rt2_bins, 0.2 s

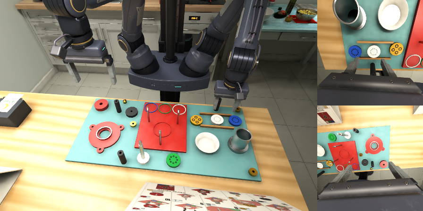R 506 -201 1154, 0 0 -100, 0 -100 0, 110. L 401 255 955, 0 1 -100, -7 -100 -1, 65. Base. Camera 912 59 1495, -67 -10 -73, -12 99 -3

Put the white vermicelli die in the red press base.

0 131 125 129 128 127 128 0 131 124 118 127 128 127 105 128 128 128
